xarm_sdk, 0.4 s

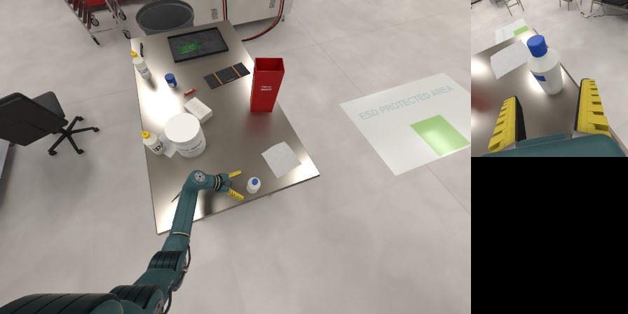R 306 214 74, 78 -20 -59, -25 -97 0, 92. Base. Camera 219 55 827, 13 38 -92, 94 -33 0
arm.set_servo_cartesian([306.2, 213.9, 73.7, -179.8, -53.7, -14.7])
arm.set_gripper_position(849)
base.move(0.0, 0.0, 0.0)

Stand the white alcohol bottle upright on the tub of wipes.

arm.set_servo_cartesian([359.0, 198.3, 52.0, -179.8, -54.0, -14.7])
